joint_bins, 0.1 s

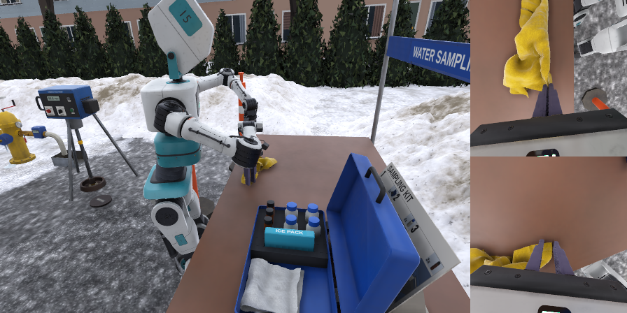R joints 70 31 -90 116 -110 88 -43, 354 -89 25, 0 0 -100, -78 -62 0, 25. L joints 99 40 -115 115 88 -70 -29, 394 163 66, 0 0 -100, -97 23 0, 2. Torso joints 393. Base. Camera 219 -1205 667, 6 91 -42, 100 -8 -5

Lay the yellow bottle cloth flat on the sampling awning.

128 126 128 126 128 128 127 69 128 127 128 128 128 128 129 6 128 128 128 128
